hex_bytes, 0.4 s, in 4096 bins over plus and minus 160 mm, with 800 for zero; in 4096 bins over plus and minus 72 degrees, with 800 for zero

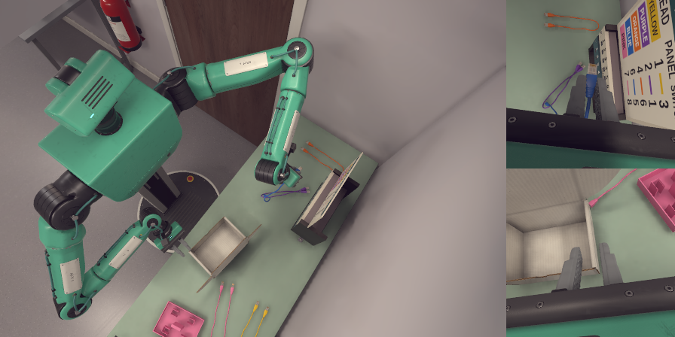R -227 1211 101, 52 71 -48, -69 1 -73, 23. L 194 973 362, 54 79 30, 65 -16 -74, 12. Base. Camera 1396, 4 93 36, 100 -4 0

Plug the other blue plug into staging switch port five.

800804801800800800C9F8789D365866B8CDA67FFF800800800
